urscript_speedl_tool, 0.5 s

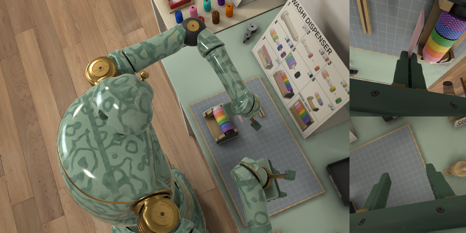R 143 1260 318, 46 88 10, 20 0 -98, 58. L 31 1375 635, -14 91 40, -93 1 -36, 2. Base. Camera 1469, -12 91 40, 99 13 0

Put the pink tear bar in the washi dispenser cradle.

speedl(in_tool([0.000, 0.000, 0.000, 0.00, 0.00, 0.00]), a=5) # right
rq_move(121) # right
speedl(in_tool([0.012, 0.168, 0.009, -0.01, 0.07, -0.01]), a=5) # left
rq_move(254) # left
set_base([0.000, 0.000, 0.000])
